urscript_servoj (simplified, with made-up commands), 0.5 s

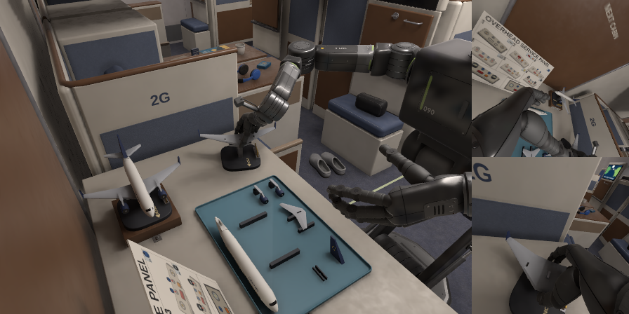R joints 91 45 -98 90 -126 105 -21, 554 -367 85, 38 -11 -92, -30 -95 -1, 61, tips 15 8 124, 24 86 125, 6 82 125, -10 42 57, -22 42 52. L joints 63 35 -13 87 81 -76 78, 592 194 366, 7 -98 -16, -93 -13 34, 96, tips 15 12 123, 21 -106 124, 4 -106 125, -13 -107 122, -28 -104 102. Torso joints 281. Base. Camera 928 464 694, -31 -73 -60, -91 41 -3
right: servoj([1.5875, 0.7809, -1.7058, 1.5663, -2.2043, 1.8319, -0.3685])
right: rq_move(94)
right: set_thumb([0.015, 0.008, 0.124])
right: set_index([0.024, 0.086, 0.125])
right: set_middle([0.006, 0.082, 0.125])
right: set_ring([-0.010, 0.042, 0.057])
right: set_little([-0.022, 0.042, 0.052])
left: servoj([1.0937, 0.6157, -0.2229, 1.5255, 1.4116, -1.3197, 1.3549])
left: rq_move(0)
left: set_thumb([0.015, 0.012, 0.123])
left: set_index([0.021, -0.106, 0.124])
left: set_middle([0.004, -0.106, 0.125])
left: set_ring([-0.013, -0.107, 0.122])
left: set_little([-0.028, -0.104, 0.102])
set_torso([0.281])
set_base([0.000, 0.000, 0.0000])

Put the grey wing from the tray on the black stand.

right: servoj([1.5742, 0.7763, -1.7107, 1.5576, -2.2115, 1.8183, -0.3623])
right: rq_move(132)
right: set_thumb([0.016, 0.015, 0.124])
right: set_index([0.023, 0.081, 0.125])
right: set_middle([0.006, 0.081, 0.125])
right: set_ring([-0.011, 0.043, 0.057])
right: set_little([-0.021, 0.041, 0.052])
